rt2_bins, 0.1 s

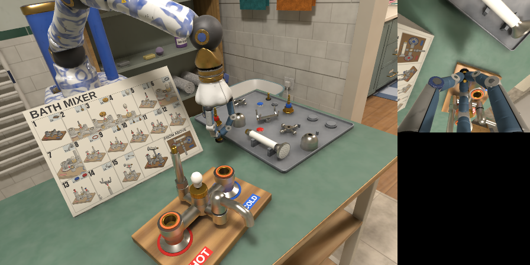R 592 218 138, 2 1 -100, 100 3 2, 3, tips 0 -8 146, 9 5 146, -8 5 146. Base. Camera 1068 -121 498, -74 43 -52, 57 81 -13

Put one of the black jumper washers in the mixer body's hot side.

0 140 113 135 128 128 111 255 128 128 128 128 128 128 128 128 128 128 128 128
